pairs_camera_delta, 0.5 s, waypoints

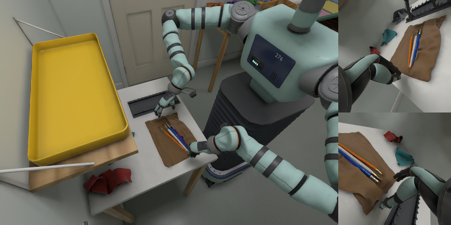R -14 -5 810, 1 58 81, -85 43 -30, 71, tips 13 -3 105, 18 82 106, 3 81 106. L 105 169 693, -2 58 82, 100 4 0, 0, tips 12 -37 104, 19 -44 105, 3 -41 105. Base. Camera 709, 3 -59 -80

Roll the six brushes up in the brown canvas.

R: position x=+7 y=+22 z=-14 rotation rx=+2.4 ry=+6.9 rz=+2.3 grip=+9 thumb thumb_x=+0 thumb_y=-8 thumb_z=-2 index index_x=+0 index_y=+6 index_z=-2 middle middle_x=+0 middle_y=+9 middle_z=+0 | L: position x=-49 y=-8 z=-2 rotation rx=+3.5 ry=+10.9 rz=+13.6 thumb thumb_x=+0 thumb_y=-2 thumb_z=-1 index index_x=-1 index_y=+2 index_z=-1 middle middle_x=+0 middle_y=+1 middle_z=+0 | base forward=+0 left=+0 turn_left=+0.0
